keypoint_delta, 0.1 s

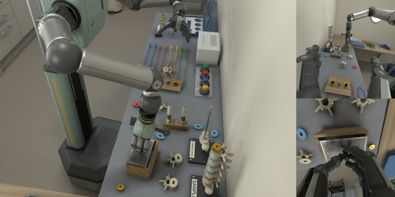R -30 861 657, -16 99 -4, -25 -8 -96, 9, tips 0 -12 144, 23 5 145, 0 15 147, -23 5 145. L 134 697 1238, -19 7 -98, -98 -12 18, 126, tips 0 76 145, 23 -74 147, 0 -74 147, -23 -74 147. Camera 1781, 0 68 73, 100 0 0

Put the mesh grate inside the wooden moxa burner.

R502503506500499486505500504t500504498i500500500m500492497r500500500 L500500500
